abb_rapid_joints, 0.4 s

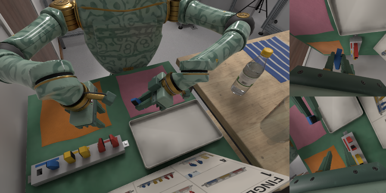R joints 105 32 -74 82 146 -123 12, 563 -140 151, -10 26 -96, 99 -10 -13, 38. L joints 115 30 -99 91 150 -64 140, 526 -9 139, -12 -69 -72, 96 -26 8, 21. Torso joints 221. Base. Camera 835 -77 595, -59 16 -80, 21 98 4
T_ROB_R: MoveAbsJ [105.4,32.2,-73.8,81.5,145.9,-122.9,12.1], vmax, fine, tool0;
T_ROB_R: g_MoveTo 37.8;
T_ROB_L: MoveAbsJ [114.6,29.5,-98.5,91.1,149.7,-64.1,139.7], vmax, fine, tool0;
T_ROB_L: g_MoveTo 20.9;
Set_torso [221.4];
Set_base [0.0,0.0,0.0];

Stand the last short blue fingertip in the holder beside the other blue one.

T_ROB_R: MoveAbsJ [97.3,28.3,-60.2,84.9,145.9,-126.3,-21.7], vmax, fine, tool0;
T_ROB_L: MoveAbsJ [115.4,30.2,-99.4,92.4,151.1,-62.5,144.6], vmax, fine, tool0;
T_ROB_L: g_MoveTo 0.0;
Set_base [0.1,-0.1,0.0];
